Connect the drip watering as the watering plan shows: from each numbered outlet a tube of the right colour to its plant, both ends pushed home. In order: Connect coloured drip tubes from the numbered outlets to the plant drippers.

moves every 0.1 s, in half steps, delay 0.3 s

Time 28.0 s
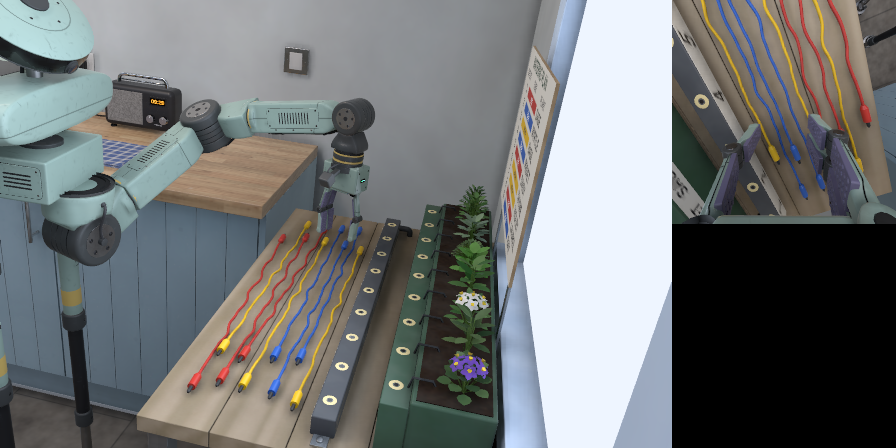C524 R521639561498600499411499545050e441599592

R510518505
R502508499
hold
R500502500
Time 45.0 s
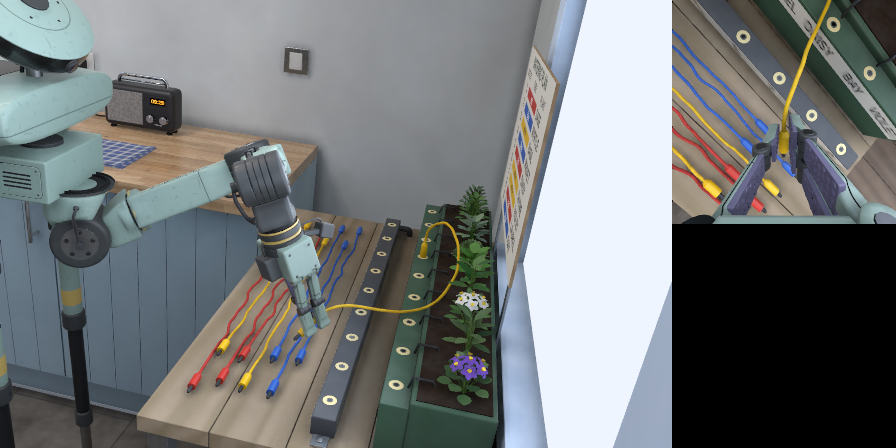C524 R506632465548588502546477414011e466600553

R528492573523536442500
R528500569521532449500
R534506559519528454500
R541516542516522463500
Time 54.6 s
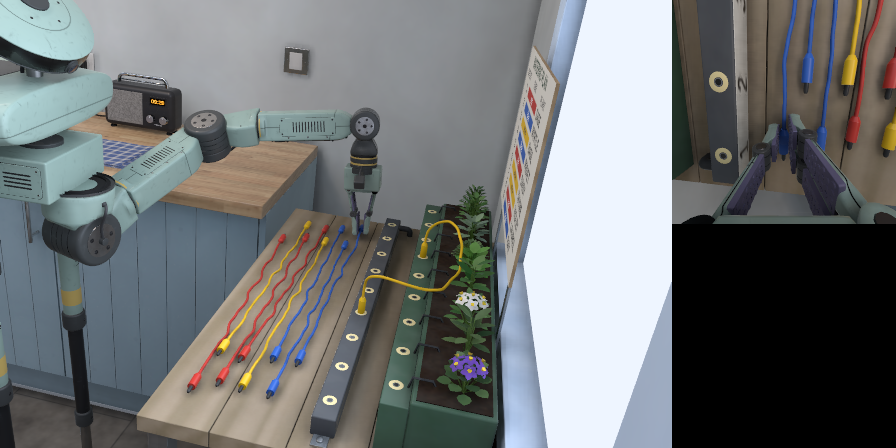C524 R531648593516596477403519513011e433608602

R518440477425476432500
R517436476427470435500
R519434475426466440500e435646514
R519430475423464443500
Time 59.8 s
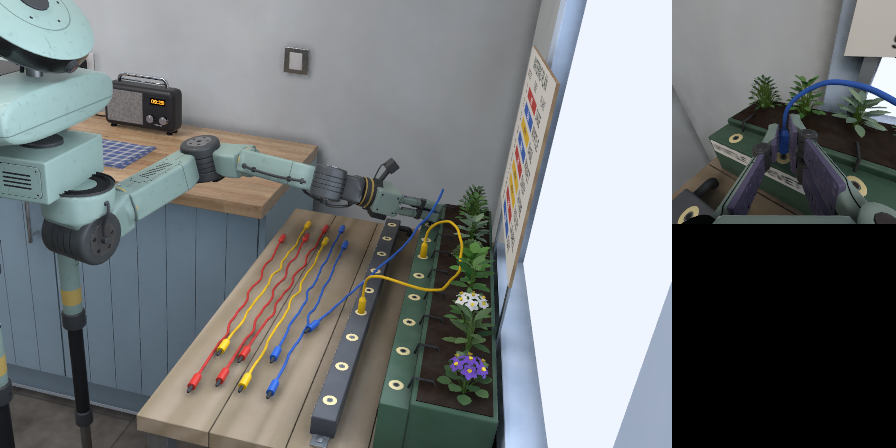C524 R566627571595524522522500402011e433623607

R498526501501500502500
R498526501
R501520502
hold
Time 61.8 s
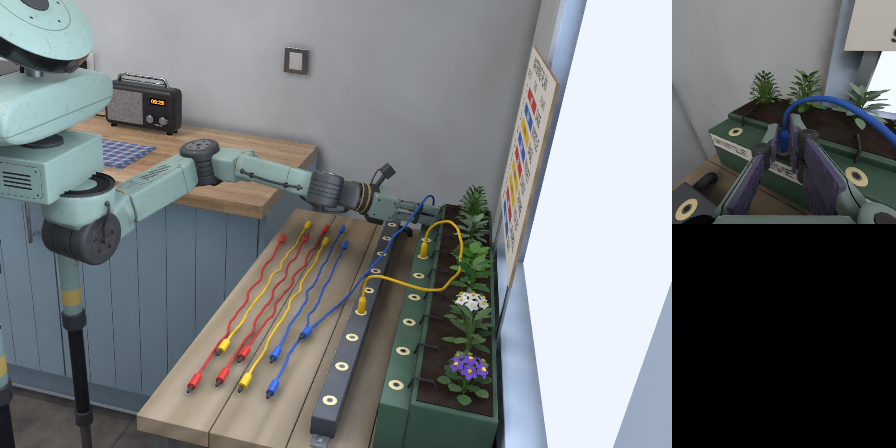C524 R565629571595522522523500403018e432625608

R487492498
R470482493
R462456491
R459430490
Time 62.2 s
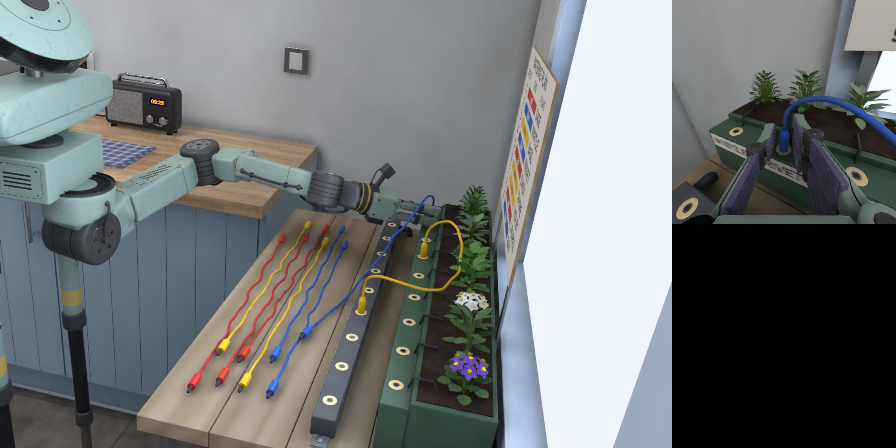C524 R564629570595522522523500403021e432624608

R473410494e477436493
R490402495
R490410482491498505500
R477432461483494512500e524474477
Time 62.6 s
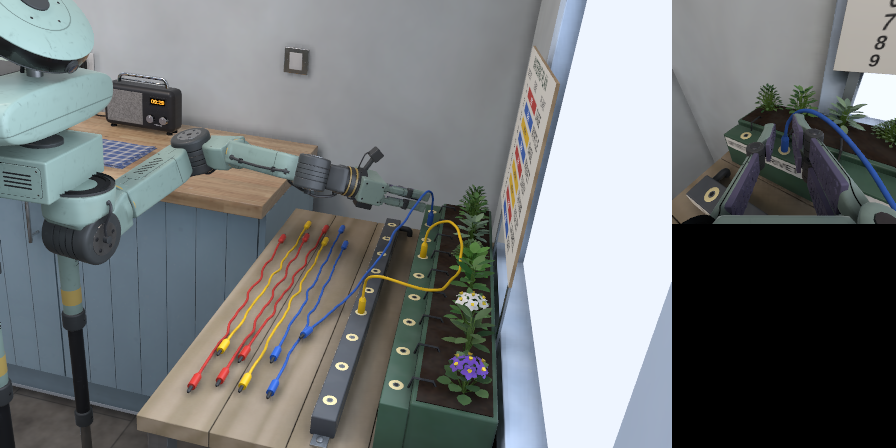C524 R556615569595522522523500403021e426615609

R463460438474490519500e538486475
R453490420468486525500e555498468
R443506403463484529500e562492457
R437516390460482534500e559478448
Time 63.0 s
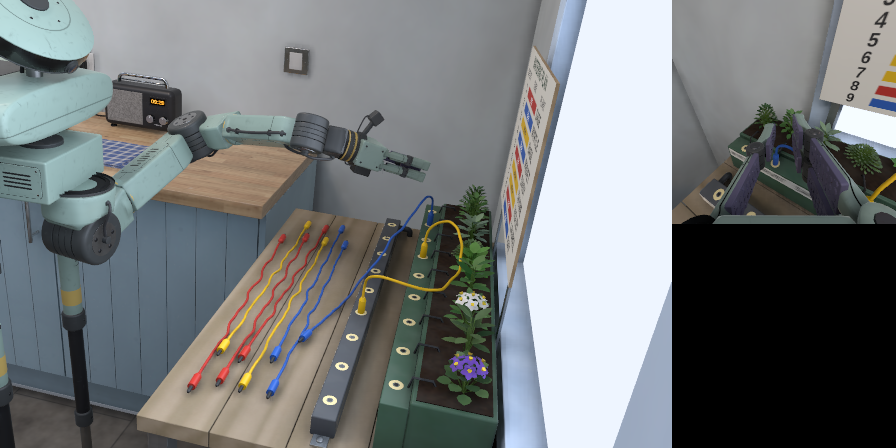C524 R551600561592532522527491404021e430608604

R430526380460480538500e558466437
R424540375463480541500e558472433
R422550370463478543500e562478425
R423558371466476545500e562486423
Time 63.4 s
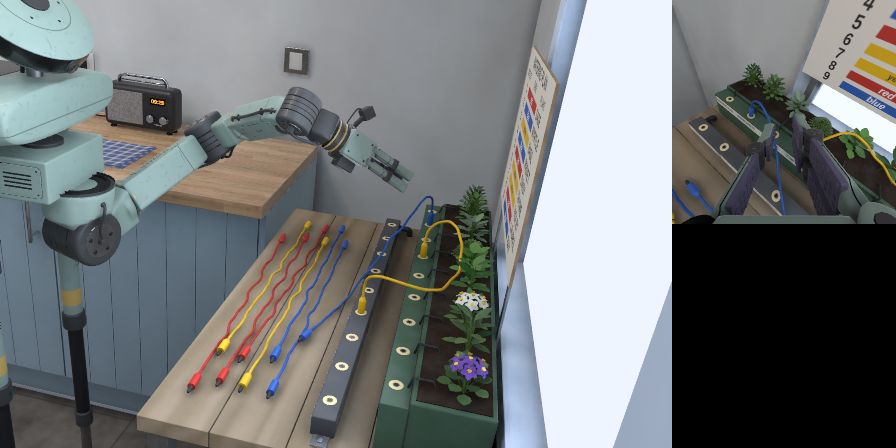C524 R538603539579559520542473414021e442604594

R425566377469474546500e553486424
R429572384473472547500e551496425
R437574396475472546500e553514430
R442576405477470547500e551528437
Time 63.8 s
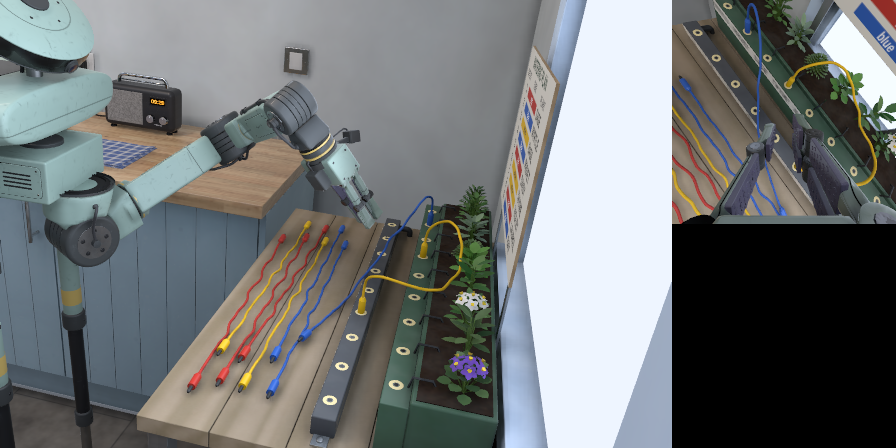C524 R521615511552584513565470430021e454600578

R453574425482470543500e542534449
R461570439485470538500e536540461
R478562463487474531500e520528483
R489554485490476526500e504512501
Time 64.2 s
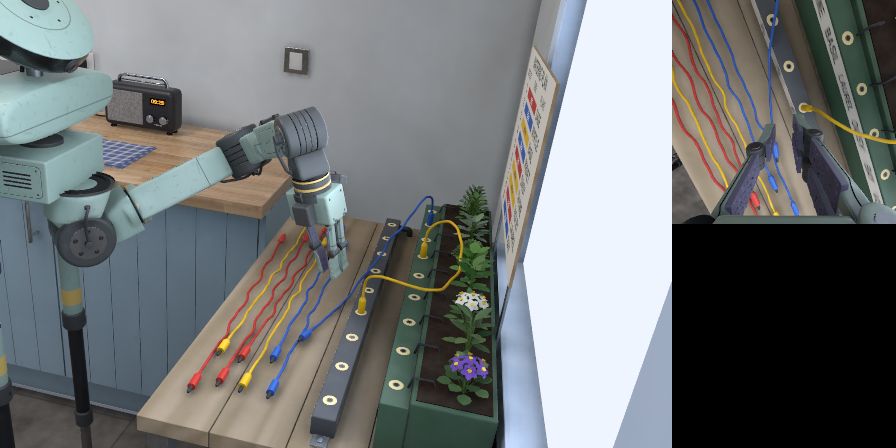C524 R508631491520598506586486451021e464604564

R497544499493484517500e499508509
R501536502
R501520502
hold
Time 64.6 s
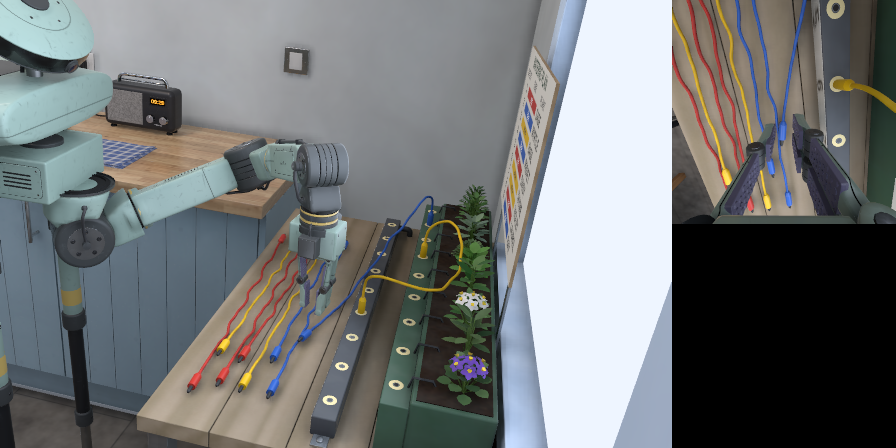C524 R505642486500600500594500467021e467608563

R500500500
hold
hold
R501496489500506500500
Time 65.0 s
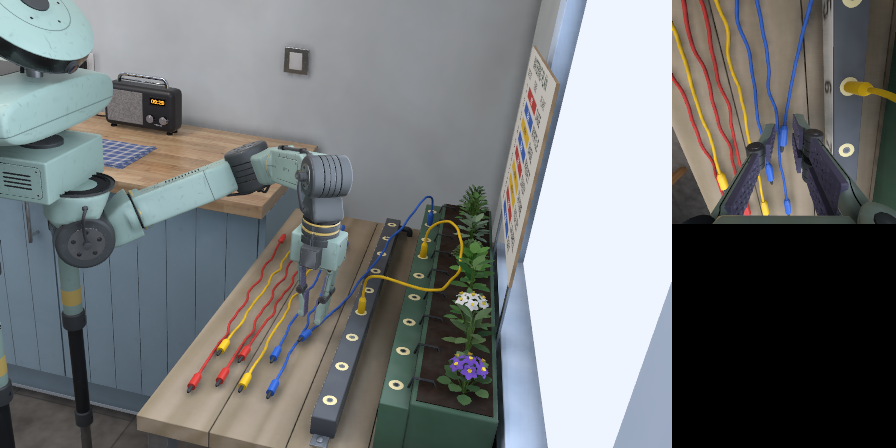C524 R505645486500600500594500467021e467609564

R500490479500514500500
R500490481500514500500
R499496492
hold
hold
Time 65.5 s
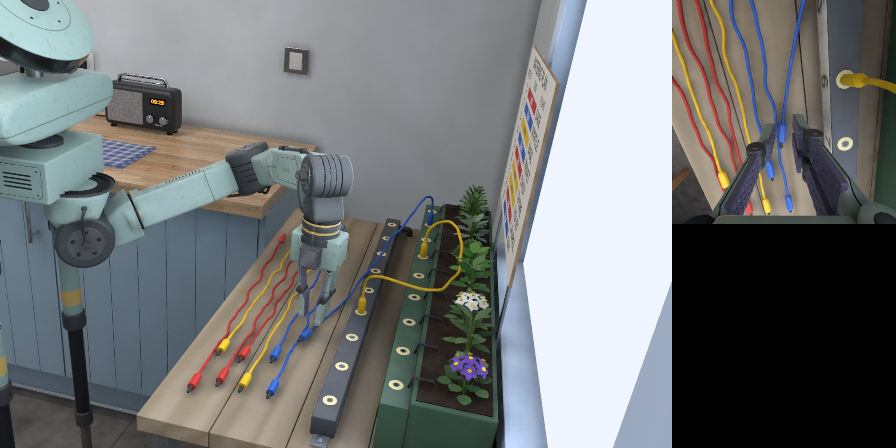C524 R505644483500600500592500461021e468609561

R501506502500502500495
R499514503
R497522503500504500500
R497524503
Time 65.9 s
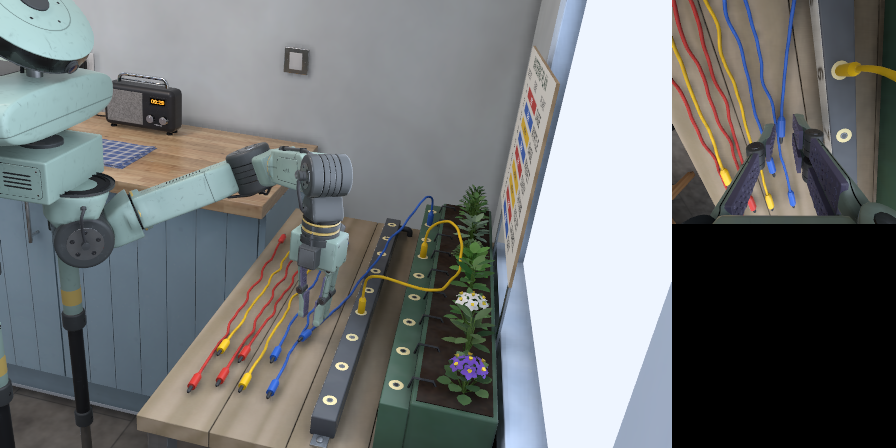C524 R505644483500600500591500459021e468610561

R498526501
R500526500e500506506
R500522500
R500516500
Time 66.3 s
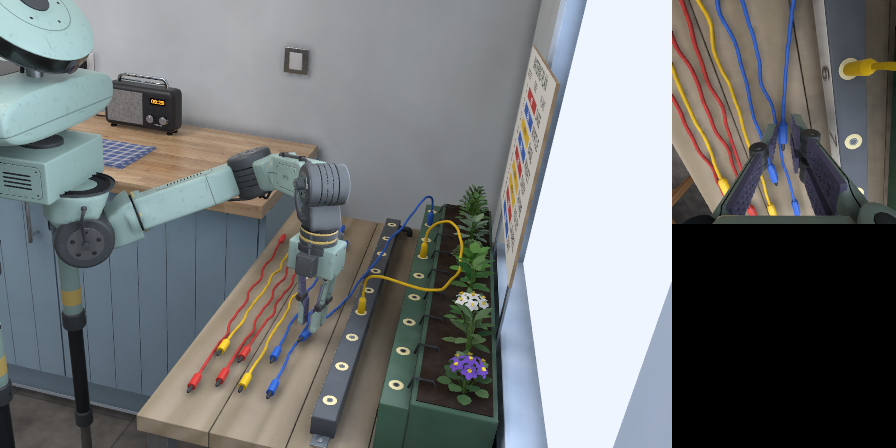C524 R505649483500600500591500458016e469613562

hold
R500504500
hold
R502504499500500500484
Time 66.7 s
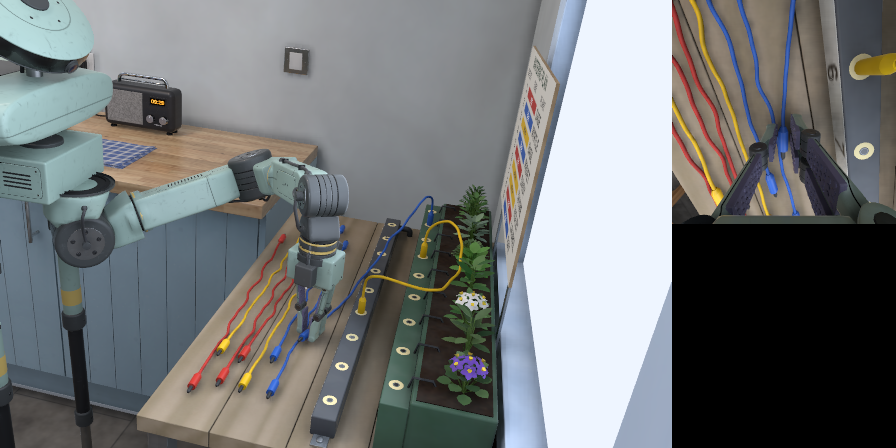C524 R505652483500600500591500458016e469613563

hold
hold
hold
hold
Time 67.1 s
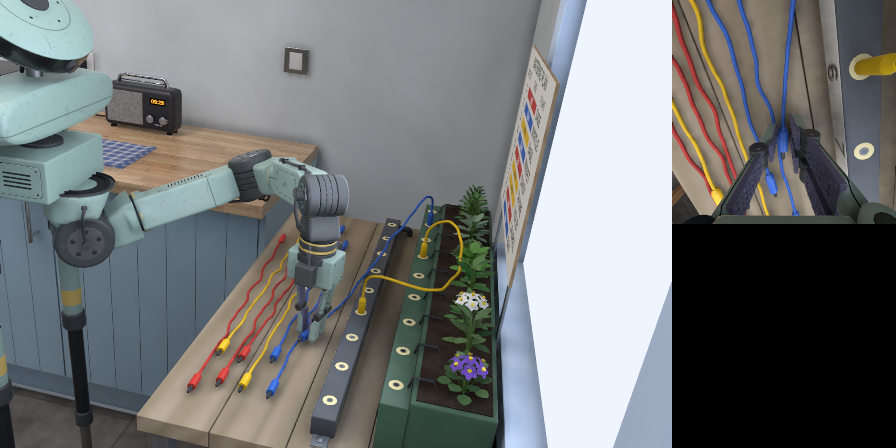C524 R505652483499600500591500458013e469614563

hold
hold
hold
hold
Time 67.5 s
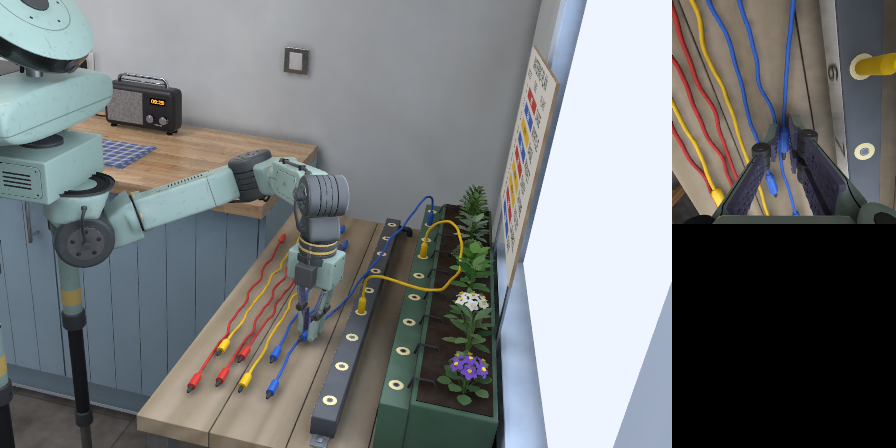C524 R505652483499600500591501458012e469614563

hold
R502490499
R503478501501502496500
R505464515503512484500
R512454530506524473500
R519446544511534461500e465462543
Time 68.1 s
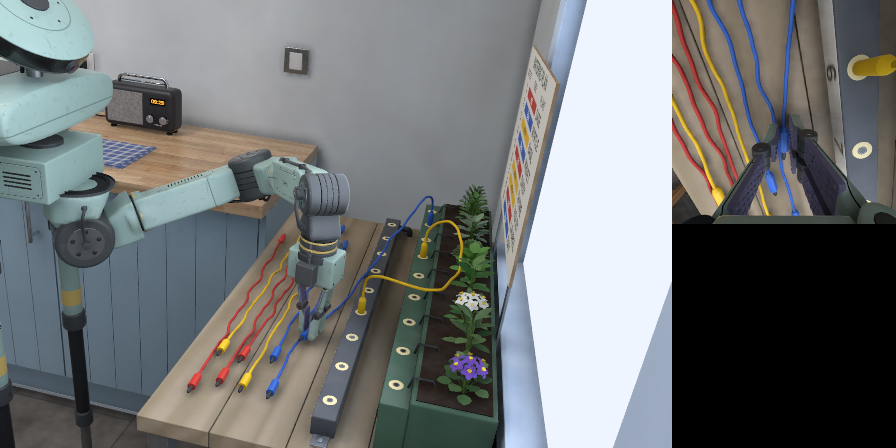C524 R505650483501600500590500457012e468613563

R524442555514540453500e455462556
R527442563518544446500e447474570
R529444571521546441500e438488581
R531448578526546437500e429502592
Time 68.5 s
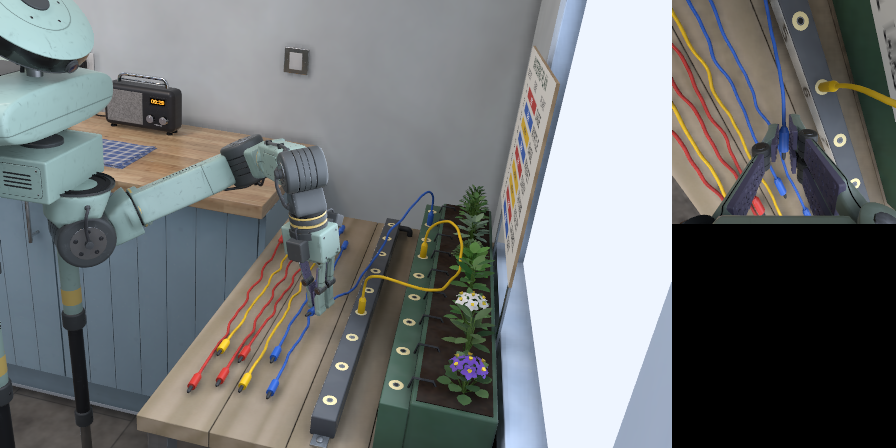C524 R509639492528596504575480437012e461606572

R533456582527544439500e422520598
R535470583530544442500e417540600
R533482582530542444500e412562598
R530490579528538445500e407578591
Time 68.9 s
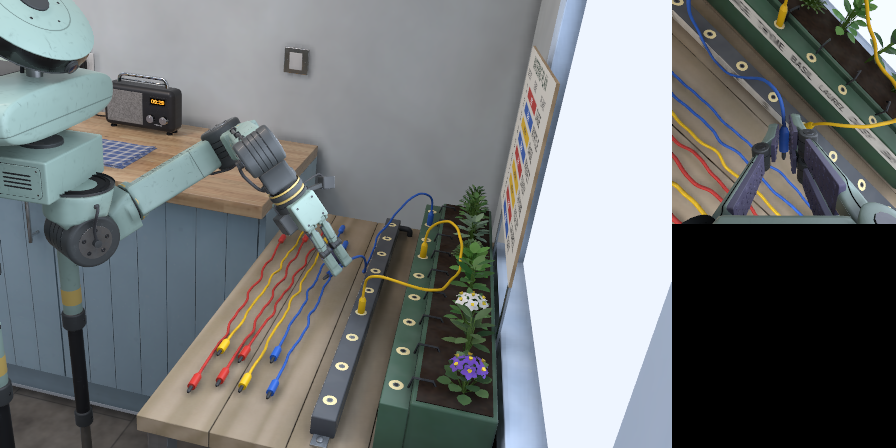C524 R515628509569572502536469412012e447606591

R528496573526534450500e407586578
R529500564523528455500e418588560
R532506555520524458500e431592545
R540516540516520465500
